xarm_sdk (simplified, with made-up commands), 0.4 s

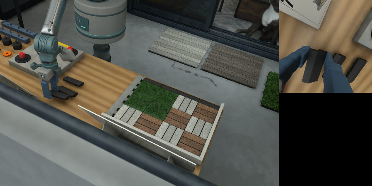R 630 434 45, 0 0 -100, -89 -45 0, 42. Base. Camera 1047 1315 919, -55 -47 -68, -71 70 8
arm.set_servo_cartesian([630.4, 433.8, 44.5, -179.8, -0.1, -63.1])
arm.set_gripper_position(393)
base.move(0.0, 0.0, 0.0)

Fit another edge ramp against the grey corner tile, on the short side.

arm.set_servo_cartesian([595.1, 519.3, 54.2, -171.7, 0.4, -29.9])
arm.set_gripper_position(303)
